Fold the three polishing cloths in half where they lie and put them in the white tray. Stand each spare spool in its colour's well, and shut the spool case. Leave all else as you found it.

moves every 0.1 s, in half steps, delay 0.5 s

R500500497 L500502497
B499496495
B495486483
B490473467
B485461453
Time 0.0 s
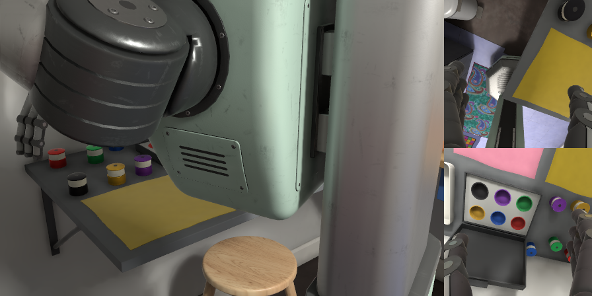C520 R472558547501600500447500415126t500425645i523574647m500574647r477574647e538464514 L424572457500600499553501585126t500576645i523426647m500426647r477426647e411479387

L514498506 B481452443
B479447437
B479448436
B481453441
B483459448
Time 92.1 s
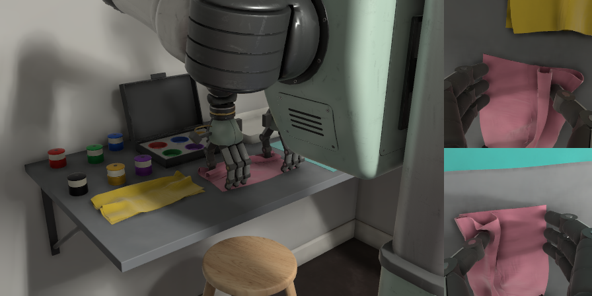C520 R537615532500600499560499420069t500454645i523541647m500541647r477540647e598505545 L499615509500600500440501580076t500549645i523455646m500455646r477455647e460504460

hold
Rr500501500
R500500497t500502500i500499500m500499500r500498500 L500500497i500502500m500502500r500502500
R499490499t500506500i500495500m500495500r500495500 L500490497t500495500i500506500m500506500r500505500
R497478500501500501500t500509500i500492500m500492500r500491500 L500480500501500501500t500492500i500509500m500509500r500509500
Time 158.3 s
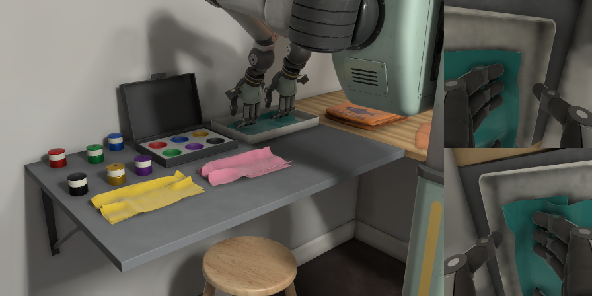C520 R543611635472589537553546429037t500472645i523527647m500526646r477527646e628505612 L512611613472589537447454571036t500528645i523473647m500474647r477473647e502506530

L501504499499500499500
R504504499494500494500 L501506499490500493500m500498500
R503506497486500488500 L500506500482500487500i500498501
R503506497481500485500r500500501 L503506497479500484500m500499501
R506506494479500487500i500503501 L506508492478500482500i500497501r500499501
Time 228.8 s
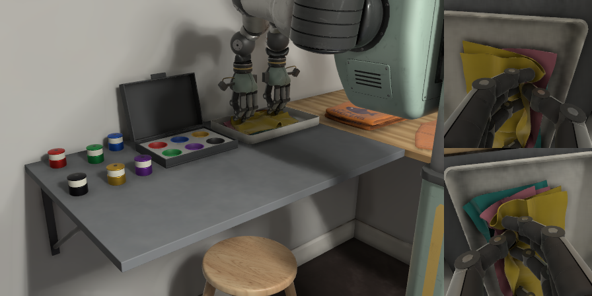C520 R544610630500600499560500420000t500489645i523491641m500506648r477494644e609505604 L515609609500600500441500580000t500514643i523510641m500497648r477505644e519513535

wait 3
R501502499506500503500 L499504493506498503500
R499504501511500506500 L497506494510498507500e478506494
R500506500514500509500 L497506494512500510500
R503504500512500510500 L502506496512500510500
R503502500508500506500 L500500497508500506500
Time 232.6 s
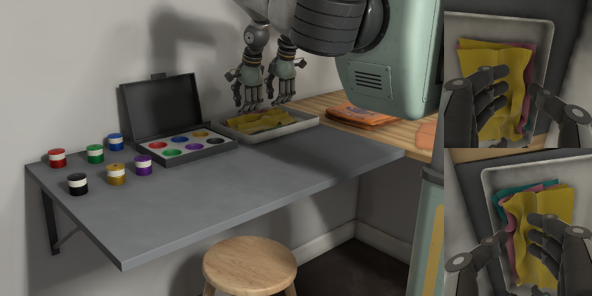C520 R544600630483596522558528423024t500479645i523520647m500520647r477519647e624499607 L515600609483596522443472577024t500522645i523480647m500480646r477480646e505501528

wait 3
R506498492500502500500 L502494484t500504500i500496500m500496500r500496500
R509494483500506500500 L499488470t500507500i500492500m500492500r500493500
R511490476499506499500 L495486460t500510500i500490500m500490500r500490500
R512490472499508499500 L490486454499500499500t500511500i500489500m500489500r500489500
R514490468497508500500e494488497 L483484447t500512500i500489500m500488500r500488500
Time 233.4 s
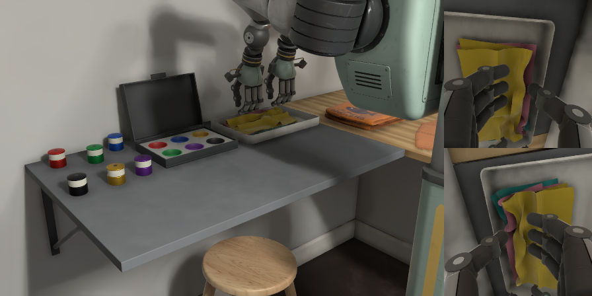C520 R544600630484596522558527423024t500479645i523520647m500520647r477519647e624499607 L515600609483596522443473577024t500522645i523480647m500480646r477480646e505501528

R515488464496510498500e497488497 L477486441497500497500i500492500m500492500
R515488458496512498500 L470488437
R517490454496512498500 L464488433497500497500
R517490451496512498500 L459490431
R517490448496512498500 L455490430496500498500
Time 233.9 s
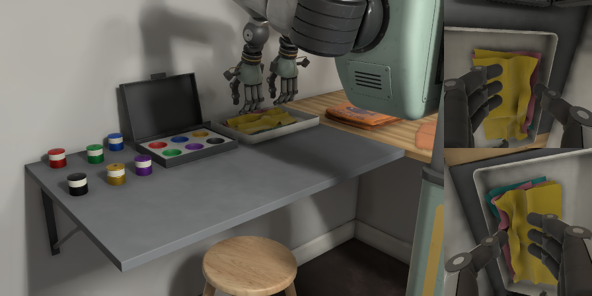C520 R545598627485596522555527421024t500479645i523520647m500520647r477519647e625498607 L514597603483596522443473577039t500529645i523472647m500472646r477472647e499498523

R517492445496514498500 L448492425
R516492444496514498500 L445494425496500498500
R517494442494514497500 L443496422e456492431
R517494442494514497500 L440496419497500497500e461492427
R516496444496514498500 L438496423497500497500
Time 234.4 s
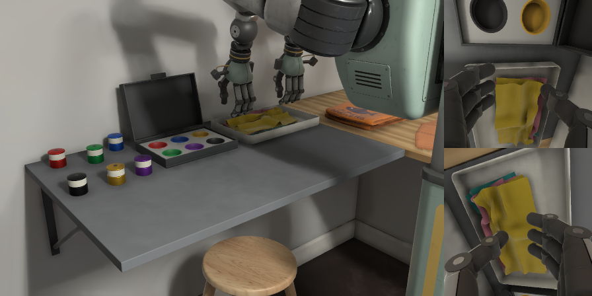C520 R550595615488597520546523414024t500479645i523520647m500520647r477519647e627495607 L505593585486597520442475578058t500539645i523463647m500463646r477463647e485493510

R516498444496514498500e480492494 L437498425496500498500
R516498444494512497500e475480488 L434500422496500498500
R515498447494512497500e475474485 L434502422496500498500
R515500449496512498500e478484488 L434504425496500498500
R514500451496512498500 L433504426496500498500
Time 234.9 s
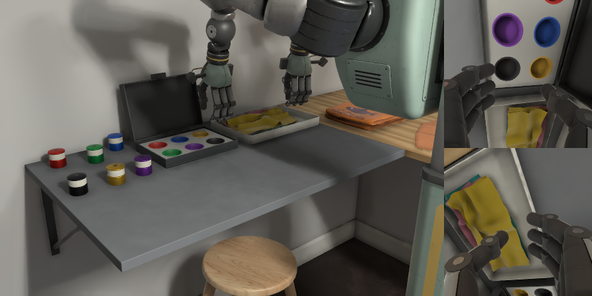C520 R554592600492598517534519408024t500479645i523520647m500520647r477519647e626493606 L489591564487598517442479578058t500539645i523463647m500463646r477462647e472490489

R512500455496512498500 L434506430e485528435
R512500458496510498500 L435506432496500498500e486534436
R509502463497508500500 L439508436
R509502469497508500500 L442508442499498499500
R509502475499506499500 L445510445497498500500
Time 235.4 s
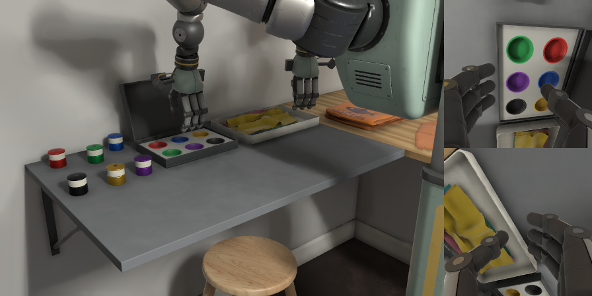C520 R558592585496599514523515404024t500479645i523520647m500520647r477519647e621488604 L471591543490598514441483579058t500539645i523463647m500463646r477462647e464491466

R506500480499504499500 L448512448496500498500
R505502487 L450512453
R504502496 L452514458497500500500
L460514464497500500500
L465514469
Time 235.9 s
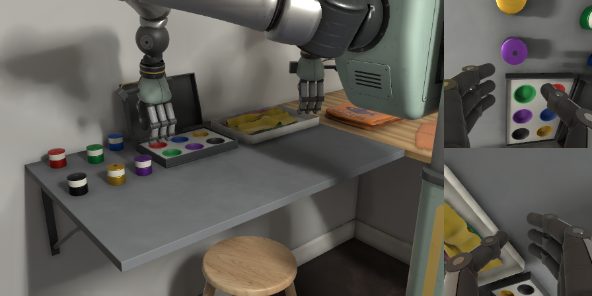C520 R560591575498599511514512402024t500479645i523520647m500520647r477519647e618488603 L453593526492599512441486579058t500539645i523463647m500463646r477462647e461498446

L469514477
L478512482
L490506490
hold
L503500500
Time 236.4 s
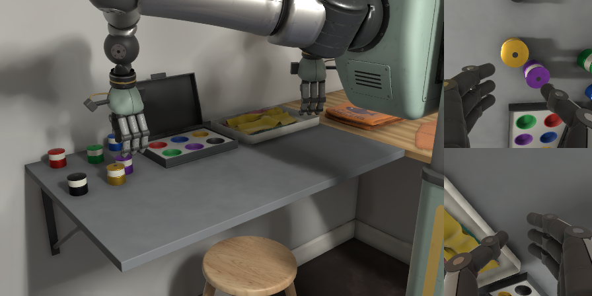C520 R561591572499599511512511401024t500479645i523520647m500520647r477519647e616488602 L440596513494599509441489580058t500539645i523463647m500463646r477462647e461503437

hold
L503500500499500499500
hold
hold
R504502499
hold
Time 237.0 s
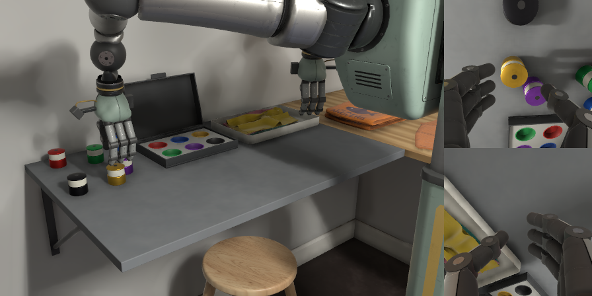C520 R561591572499599511512511401024t500479645i523520647m500520647r477519647e616488602 L434599509494599509441489580058t500539645i523463647m500463646r477462647e461504435

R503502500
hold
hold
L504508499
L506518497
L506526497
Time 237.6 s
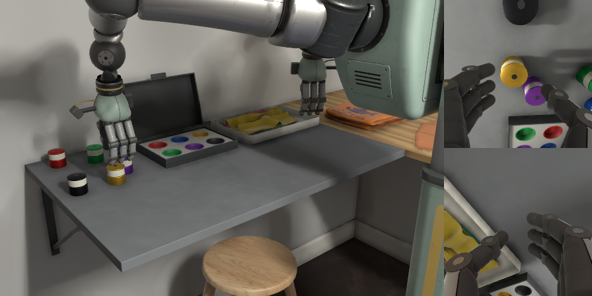C520 R561591572499599511512511401024t500479645i523520647m500520647r477519647e616488602 L434599509494599509441490580058t500539645i523463647m500463646r477462647e461504436

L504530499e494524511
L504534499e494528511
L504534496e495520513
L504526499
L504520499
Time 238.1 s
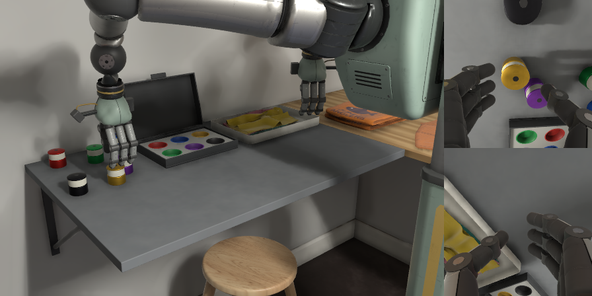C520 R561591572499599511512511401024t500479645i523520647m500520647r477519647e616488602 L434602509494599508441490580058t500539645i523463647m500463646r477462647e461505436

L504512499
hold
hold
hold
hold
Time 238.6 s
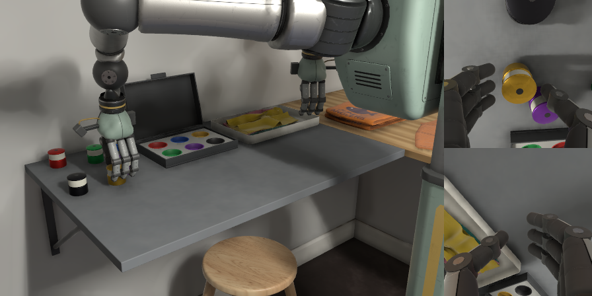C520 R561591572499599511512511401024t500479645i523520647m500520647r477519647e616488602 L435610509494599508441490580058t500539645i523463647m500463646r477462647e460510437

hold
L504498502
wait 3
Lt500497500i500504500m500503500r500503500
Lt500495500i500505500m500505500r500505500
Li500505500r500505500
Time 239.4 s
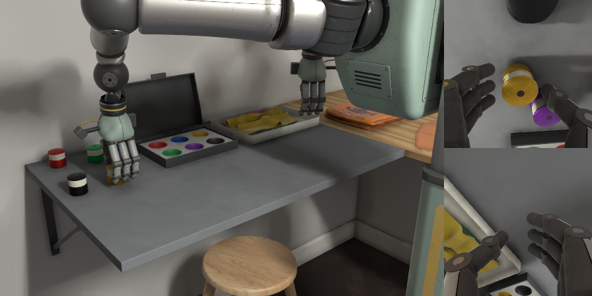C520 R561591572499599511512511401024t500479645i523520647m500520647r477519647e616488602 L435610509494599509441490580058t500539645i523463647m500463646r477462647e460511437

Lt500495500i500505500m500505500r500505500
Lt500495500i500505500m500505500r500505500
Lt500495500i500506500m500505500r500505500
Lt500495500i500506500m500505500r500505500
Lt500495500i500506500m500505500r500505500
Lt500501500i500506500m500499500r500505500
Lt500501500i500506500r500505500
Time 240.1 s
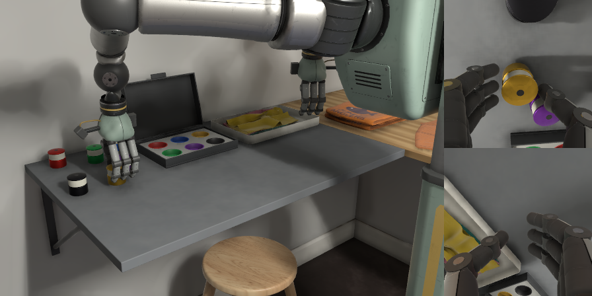C520 R561591572499599511512511401024t500479645i523520647m500520647r477519647e616488602 L435610509494599509441490580048t500534645i523469647m500468646r477468647e460511437

Li500506500r500505500
Li500506500m500501500r500505500
Li500501500r500505500
Lr500505500
Lr500505500
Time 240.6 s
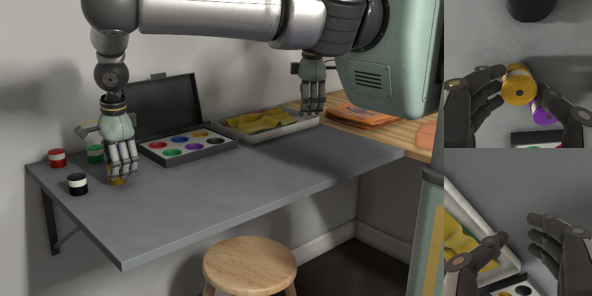C520 R561591572499599511512511401024t500479645i523520647m500520647r477519647e616488602 L435610509494599509441490580043t500531645i523478647m500471647r477475647e460511437

Lr500505500
Lr500505500
Lr500505500
Lr500505500
Lr500506500
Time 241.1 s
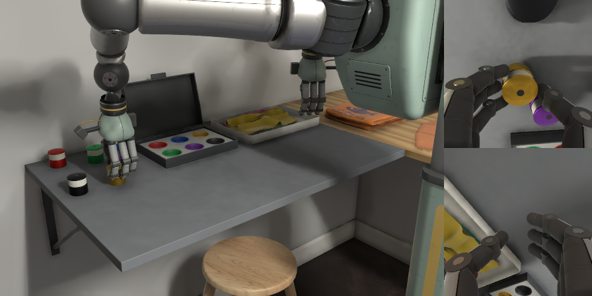C520 R561591572499599511512511401024t500479645i523520647m500520647r477519647e616488602 L435610509494599508441490580043t500532645i523481647m500471647r477483647e460511437

Lm500499500r500506500
Lr500507500
Lt500495499i500504499m500502500r500502499
Lt500491498i500506498m500505499r500502498
Lt500487497i500507498m500507499r500503497
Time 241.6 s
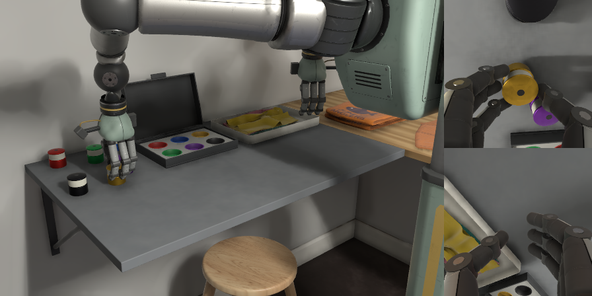C520 R561591572499599511512511401024t500479645i523520647m500520647r477519647e616488602 L435610509494599508441490580043t500532645i523480647m500471647r477489647e460511437

Lt500492498i500505498m500503499r500502498
hold
Li500506498
hold
hold
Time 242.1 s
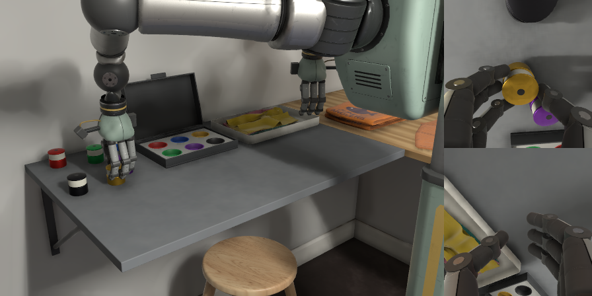C520 R561591572499599511512511401024t500479645i523520647m500520647r477519647e616488602 L435610509494599508441490580040t500531645i523481647m500473646r477492647e460511437

L503488500
L504474499
L507462502
L508456503
L511450509
L517448515
L525448523t500492498i500507498m500504499
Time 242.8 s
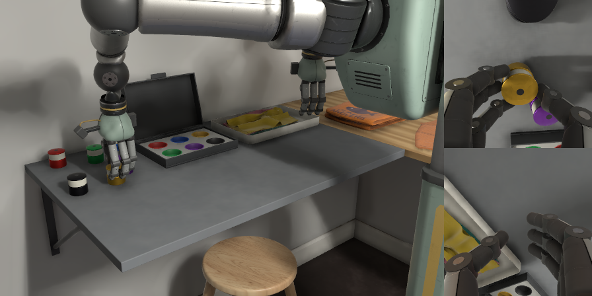C520 R561591572499599511512511401024t500479645i523520647m500520647r477519647e616488602 L435610509494599508441490580040t500530645i523481647m500473646r477492646e460510437

L533450532t500491498m500505499r500503499
L540458542t500490498i500508498
L544464552e499470557
L549472561m500506499r500504499e501462568
L552480566t500493499i500507498m500504500r500502500e504462576
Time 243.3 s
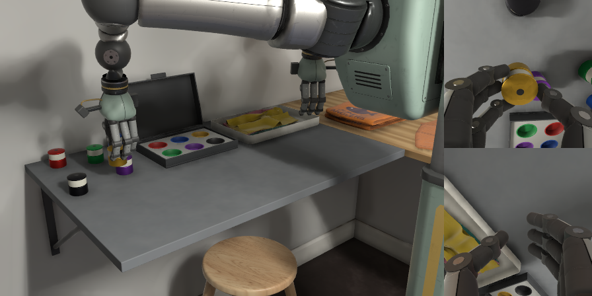C520 R561591572499599511512511401024t500479645i523520647m500520647r477519647e616488602 L437599511494599509441490580040t500530645i523481647m500473646r477492646e461507436

L553488568e506468579
L555492572m500504499
L553496573r500502499
L552500572
L550504573
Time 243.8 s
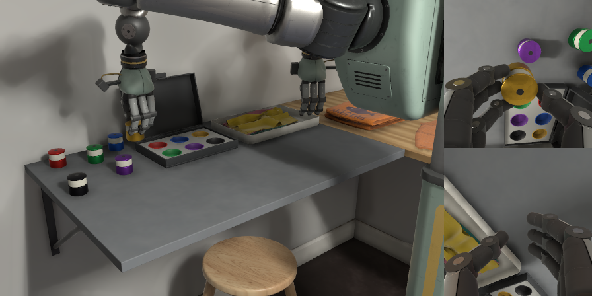C520 R561591572499599511512511401024t500479645i523520647m500520647r477519647e616488602 L448586524494599509441490580039t500530645i523481647m500473646r477492646e461499446

L550506573
L550510573e526498588
L548512571
L545514568
L544518566
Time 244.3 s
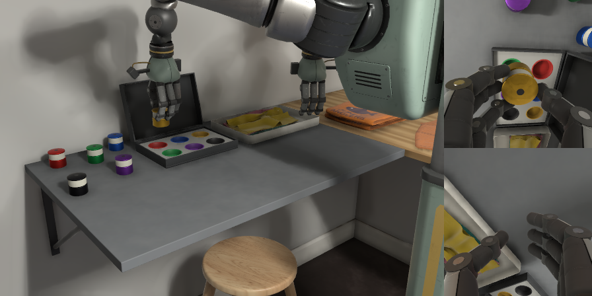C520 R561591572499599511512511401024t500479645i523520647m500520647r477519647e616488602 L461584544494599508441490580040t500530645i523481647m500473646r477492647e463494466

L538522560
L535526555
L531528547
L527532540
L520534533
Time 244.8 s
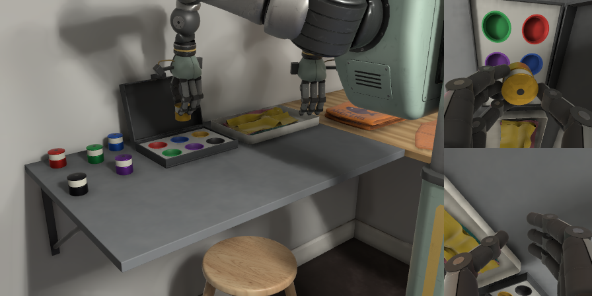C520 R561591572499599511512511401024t500479645i523520647m500520647r477519647e616488602 L472587562494599508440490580040t500530645i523481647m500473646r477492647e469494487

L514536523
L510534513
L506528506
R503500497500502500500 L506516500
hold
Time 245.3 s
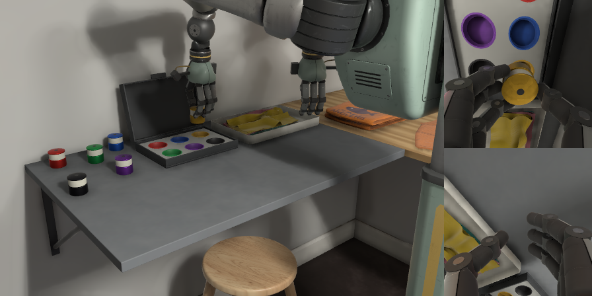C520 R561591572499599511512511401024t500479645i523520647m500520647r477519647e616488602 L482594579494599508441490580040t500530645i523481647m500473646r477492647e477499503

R501502499 L500500497
hold
hold
hold
L501502499
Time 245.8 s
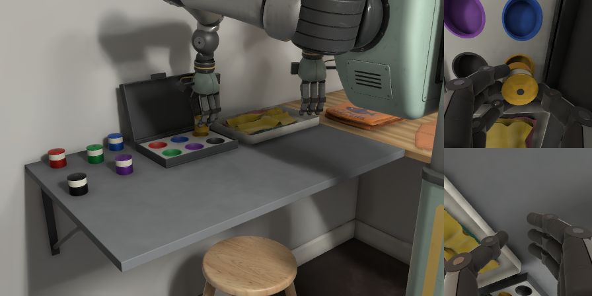C520 R561591572499599511512511401024t500479645i523520647m500520647r477519647e616488602 L484602583494599508441490580040t500530645i523481647m500473646r477492647e479504507

L499506499
L496510498
L497512500
L500512500
L503512497
L503512497
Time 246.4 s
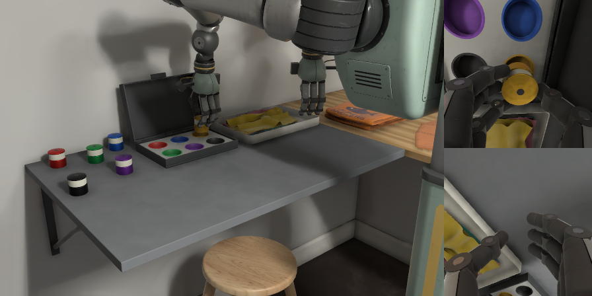C520 R561591572499599511511511401024t500479645i523520647m500520647r477519647e616488602 L484602583494599509441489580040t500530645i523481647m500473646r477492647e479504507

L503514497r500501500
L501516499
L501518499
L503514497
L503510497
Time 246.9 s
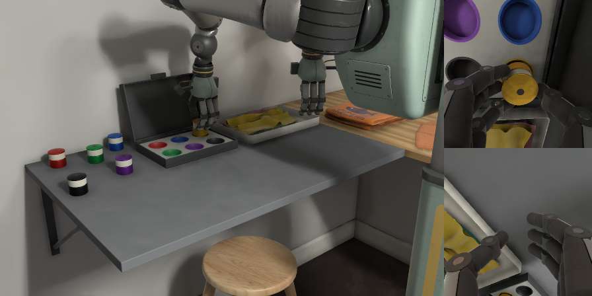C520 R561591572499599511512511401024t500479645i523520647m500520647r477519647e616488602 L483605583494599509441489580040t500530645i523481647m500473646r477492647e479506508

hold
Lt500490498i500507498m500504499
Lt500489497m500505499r500502499
Li500508498
Lt500492498i500506498m500504499
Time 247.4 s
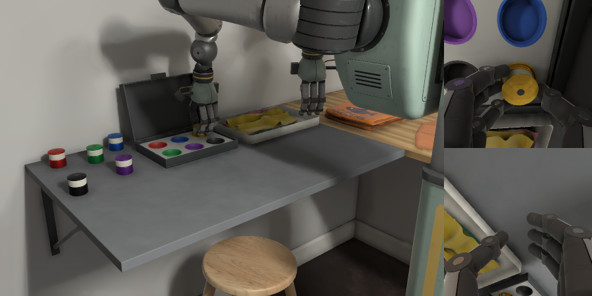C520 R561591572499599511512511401024t500479645i523520647m500520647r477519647e616488602 L483609583494599509441489580040t500531645i523481647m500473646r477492647e479508508

L503502497t500497500i500502500m500501500r500501500
L503500497t500501500i500499500m500499500r500499500
hold
L501500499t500501500i500499500m500499500r500498500
Lt500501500i500499500m500499500r500498500
Lt500503500i500497500m500497500r500496500
Lt500507500i500491500m500493500r500490500
Lt500509500i500485499m500490500r500484500
Lt500509500i500486500m500490501r500483500
Lt500506500m500494500r500484500
Lt500502500i500496500m500498500r500486500
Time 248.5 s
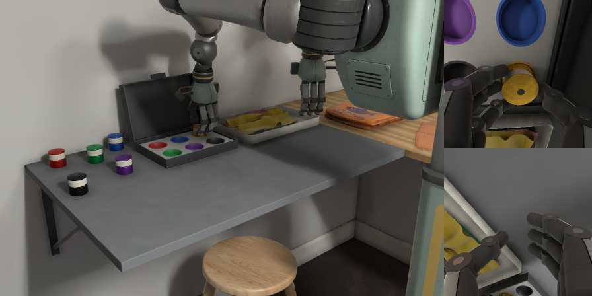C520 R561591572499599511512511401024t500479645i523520647m500520647r477519647e616488602 L483609583494599509441489580043t500532645i523480647m500472646r477491647e479508508

Lt500499500m500501500
Lt500498500m500502500
Lt500497500m500502500
Lt500497500
hold
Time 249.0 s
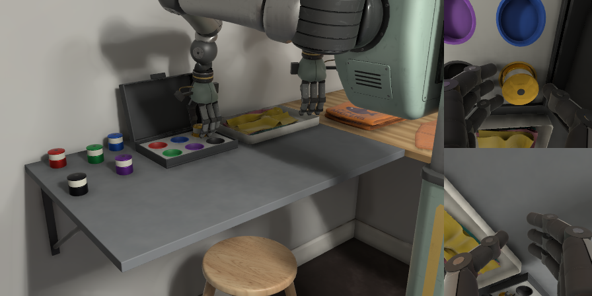C520 R561591572499599511512511401024t500479645i523520647m500520647r477519647e616488602 L483609583494599509441489580063t500542645i523464647m500461647r477472647e479508508

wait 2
L503488497
L503474494e506482503
L502462493500498500500
L499454490500496500500
L493448484501488499500
